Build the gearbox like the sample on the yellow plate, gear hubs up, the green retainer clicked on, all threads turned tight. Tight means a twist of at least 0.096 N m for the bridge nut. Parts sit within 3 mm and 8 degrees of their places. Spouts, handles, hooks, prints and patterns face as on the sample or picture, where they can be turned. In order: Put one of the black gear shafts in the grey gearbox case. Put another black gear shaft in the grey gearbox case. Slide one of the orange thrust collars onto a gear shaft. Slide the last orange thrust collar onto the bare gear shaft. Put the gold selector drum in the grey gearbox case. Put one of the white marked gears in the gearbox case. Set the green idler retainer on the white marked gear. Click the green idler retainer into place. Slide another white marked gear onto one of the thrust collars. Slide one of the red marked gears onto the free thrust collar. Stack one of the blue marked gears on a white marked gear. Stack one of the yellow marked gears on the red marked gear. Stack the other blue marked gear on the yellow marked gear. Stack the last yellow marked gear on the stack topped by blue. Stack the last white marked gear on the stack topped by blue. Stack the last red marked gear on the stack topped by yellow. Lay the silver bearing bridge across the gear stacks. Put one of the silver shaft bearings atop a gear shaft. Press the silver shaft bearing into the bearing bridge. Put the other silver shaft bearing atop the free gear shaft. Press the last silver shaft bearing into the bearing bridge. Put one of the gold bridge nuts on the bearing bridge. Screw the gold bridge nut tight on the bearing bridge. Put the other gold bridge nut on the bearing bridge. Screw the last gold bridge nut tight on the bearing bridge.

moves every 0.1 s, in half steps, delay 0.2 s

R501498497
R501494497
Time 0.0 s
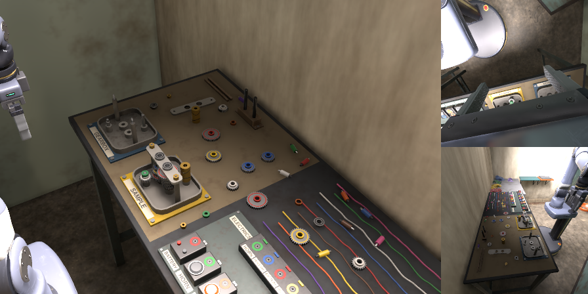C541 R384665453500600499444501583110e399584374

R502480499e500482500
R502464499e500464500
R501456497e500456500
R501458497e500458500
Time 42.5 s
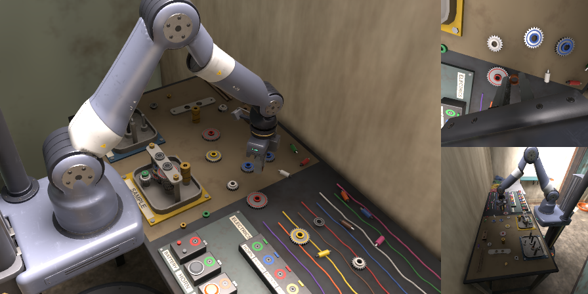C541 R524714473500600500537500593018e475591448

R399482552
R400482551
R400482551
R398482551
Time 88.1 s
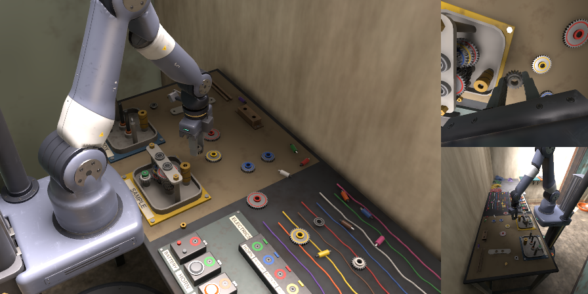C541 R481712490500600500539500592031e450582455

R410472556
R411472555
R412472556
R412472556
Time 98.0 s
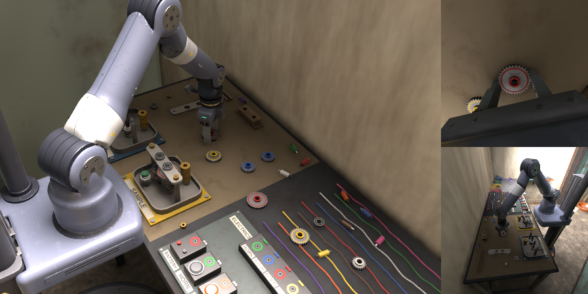C541 R494733526500600500531500595055e465607482

R478432501
R449436502
R423446505500502500500
R407456505
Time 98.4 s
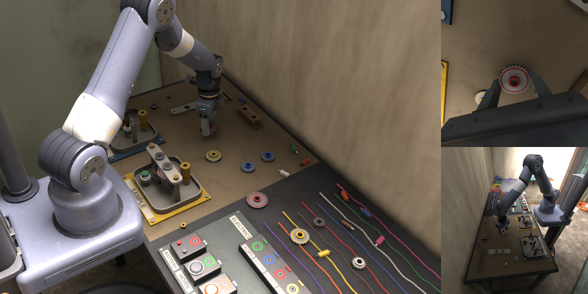C541 R492723526500600500531500595055e462601479

R401460506500504500500
R401462506
R401462506501502502500
R399462507499502503500
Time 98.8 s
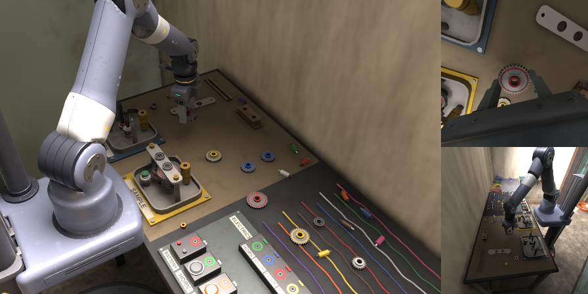C541 R471712528501600500533500594055e446591475

R399462507499504503500
R399464507
R400466504500504500500
R409470504
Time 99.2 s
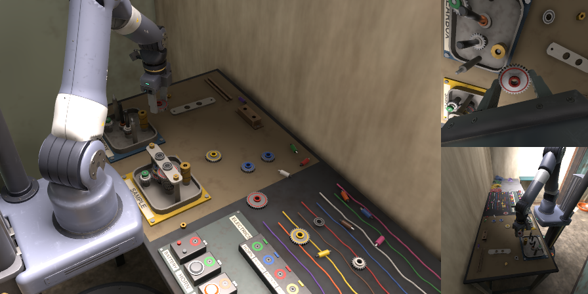C541 R449704530500600500535500594055e434586471

R419476505
R431488503499502503500
R446500502
R467512502
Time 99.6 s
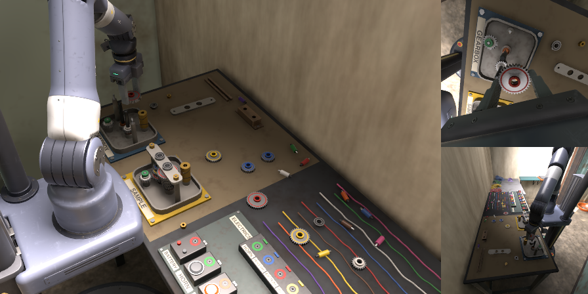C541 R430699531501600500537500593055e426584469

R484520500
hold
R501502497
hold
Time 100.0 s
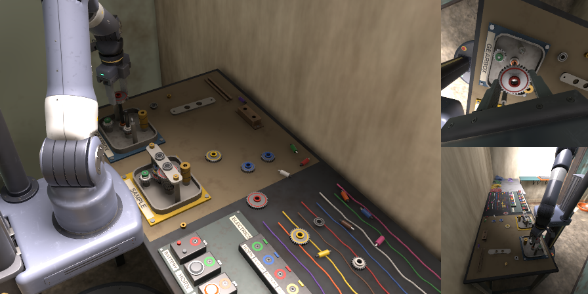C541 R423702531500600499537501593055e424585470

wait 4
R502498499
hold
hold
hold
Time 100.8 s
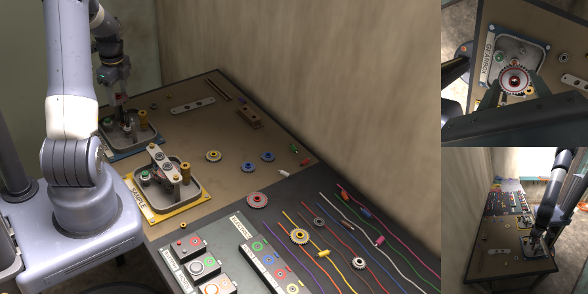C541 R423702531500600499537501593055e424585471

R501504497
R501512497
R501516497
R501518497
R501528497
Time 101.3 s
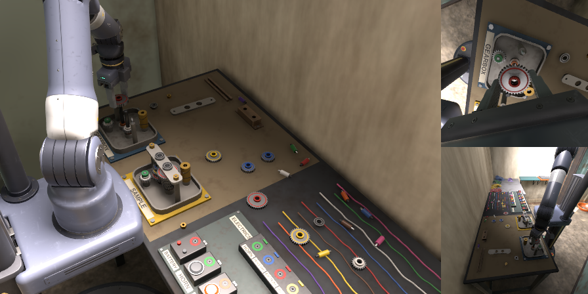C541 R423705531500600499537501593055e424586472

R501540497
R501552497
R501558497
R501552497
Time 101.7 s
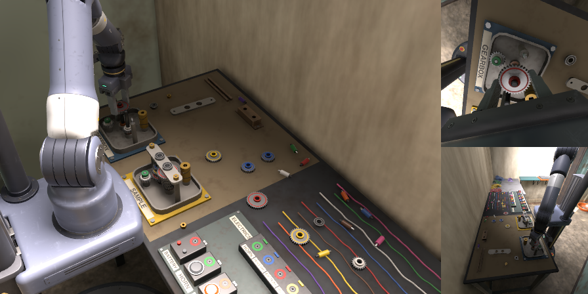C541 R424714531500600499537501593055e424590478

R501544497
R499530498
R499516498
hold
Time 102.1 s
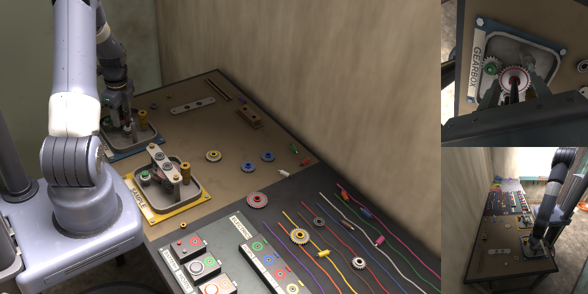C541 R424723531500600499537501593055e425595483

hold
R501502497500500500510
R501502497500500500508
hold
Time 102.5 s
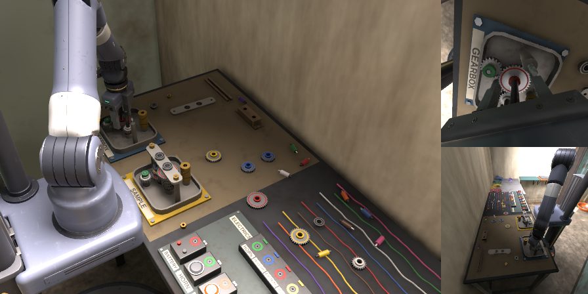C541 R423724531500600500537500593060e424596485

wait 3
R502486499
R502470499
R499444498
R499420498
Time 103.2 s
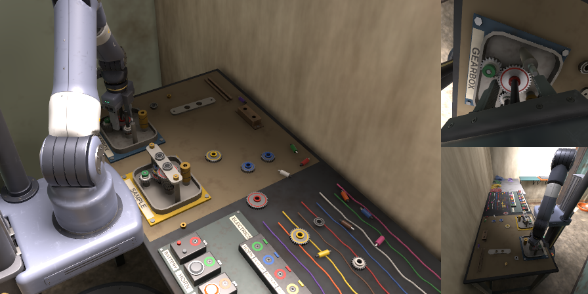C541 R424723531500600499537501593063e425594483

R501406497
R507408496500500500490
R524428489
R544458481
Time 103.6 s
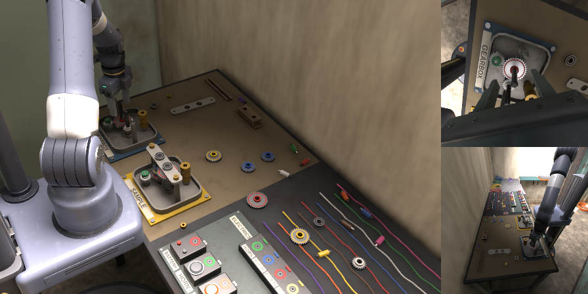C541 R424708531500600500537500593063e424588474

R570486469
R587506462
R595516458502498499500
R599518456
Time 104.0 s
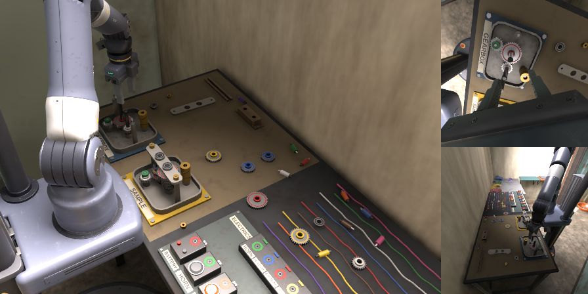C541 R435699526500600500537501593053e430582465

R599520456
R600522458499498498500
R599524456
R599524456499498498500
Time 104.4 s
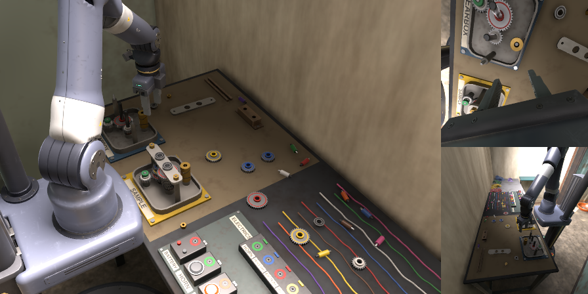C541 R456703517499600500536500593053e440583463

R597522457
R598522459
R599524456502498499500
R597524457
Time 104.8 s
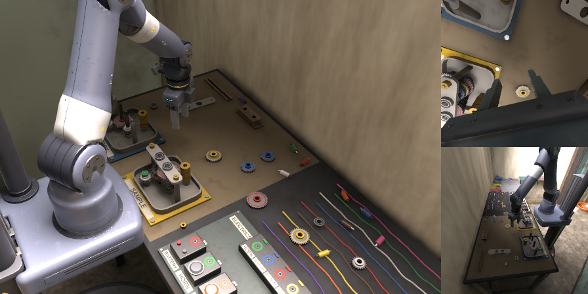C541 R478708509500600500535500594053e451585462

R597522457499498498500
R595522458
R595522458499498498500
R595524458
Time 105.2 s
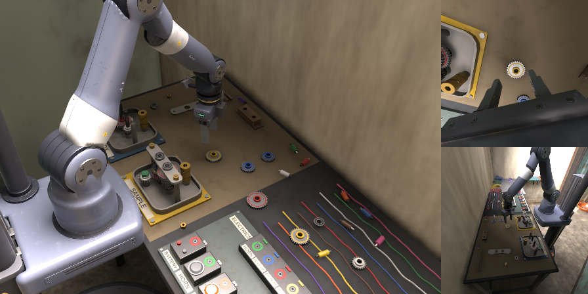C541 R499713500500600500534500594053e464590461

R586528461
R571532467499498498500
R545530478
R520526491
